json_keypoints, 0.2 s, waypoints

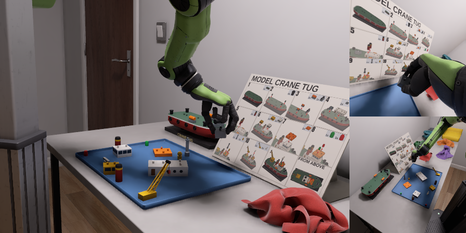R 201 -508 134, 6 -14 -99, 3 -99 14, 24, tips 16 29 124, 24 67 125, 7 67 125, -10 42 56. Base. Camera -839 -623 397, 95 22 -22, 24 -97 2
{"arm": {"points": [193.7, -491.3, 252.3, 200.3, -486.5, 130.6, 201.7, -529.8, 136.8], "thumb": [15.6, 28.5, 124.2], "index": [24.1, 67.3, 125.3], "middle": [6.7, 67.3, 125.1], "ring": [-10.0, 42.2, 55.7]}, "base": [0.0, 0.0, 0.000]}

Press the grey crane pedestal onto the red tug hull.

{"arm": {"points": [193.7, -490.0, 252.1, 200.5, -492.6, 131.5, 201.5, -521.2, 135.6], "thumb": [19.3, 61.0, 110.5], "index": [21.7, 50.1, 120.0], "middle": [5.3, 49.9, 118.2]}, "base": [-12.0, -0.4, 0.081]}
